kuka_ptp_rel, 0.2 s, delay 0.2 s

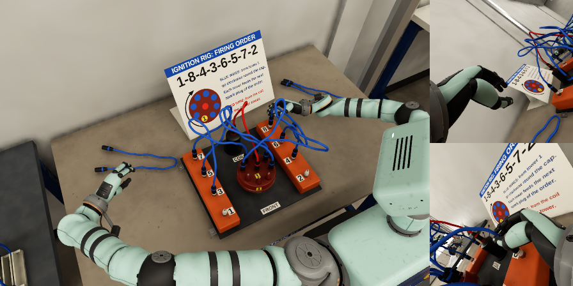R joints 70 48 -74 73 8 38 144, 601 -39 132, -27 96 5, 96 27 -12, 4, tips 13 33 103, 20 49 105, 5 51 105. L joints 95 95 -121 57 -114 -96 -85, 523 513 241, 49 -57 -66, -40 52 -75, 22, tips 13 -22 105, 20 -57 105, 5 -57 105. Torso joints 208. Base. Camera 4 460 1052, 52 -22 -83, -43 -90 -3

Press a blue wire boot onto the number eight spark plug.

R: PTP_REL {A1 -0.42, A2 -0.51, A3 0.02, A4 -0.72, A5 -0.20, A6 0.49, A7 -0.54}
R: GRIP(0.0)
